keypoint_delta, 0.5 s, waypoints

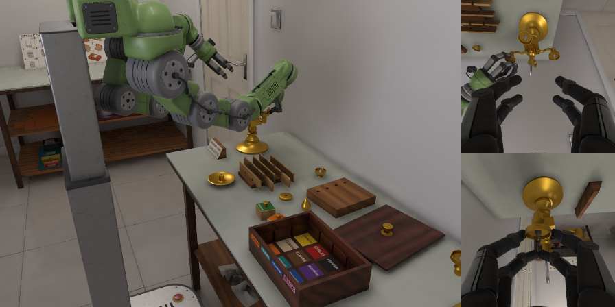R 122 513 1545, -23 74 63, -94 0 -34, 35, tips 18 -25 146, 18 26 146, -18 7 141, -18 -7 141. L -35 362 1588, 62 74 27, -39 0 92, 54, tips 18 35 147, 18 -35 147, -18 -35 147, -18 34 147. Base. Camera 1495, -1 42 91, 100 2 0

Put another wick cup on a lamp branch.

R501498498504501501496501498t500498500i500501500m500502500r500498500 L501500499501501496498501504t500500500i500501500m500501500r500500500 B500500500
